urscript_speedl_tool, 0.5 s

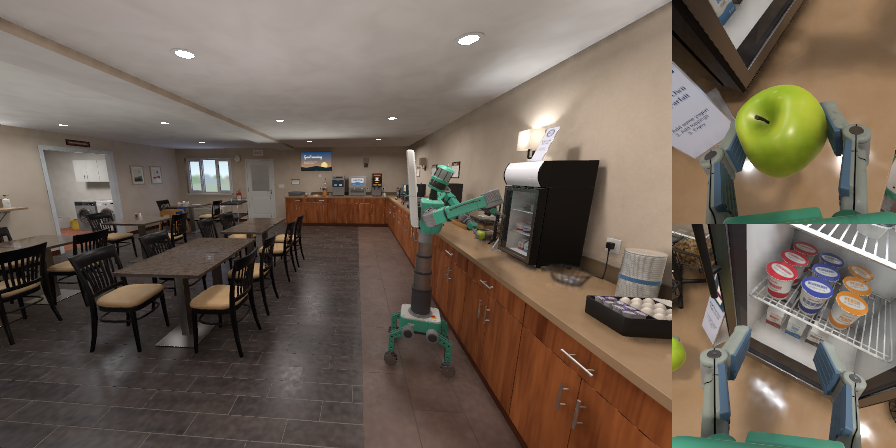R 1236 307 1898, 86 45 23, 26 0 -97, 60. L 1235 511 2112, 38 62 -68, -86 -2 -50, 64. Base. Camera 1556, 0 19 98, 100 0 0

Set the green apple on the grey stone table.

speedl(in_tool([-0.065, 0.132, -0.079, -0.07, -0.11, 0.08]), a=5) # right
rq_move(123) # right
speedl(in_tool([0.000, 0.000, 0.000, 0.00, 0.00, 0.00]), a=5) # left
rq_move(134) # left
set_base([0.000, 0.000, 0.000])
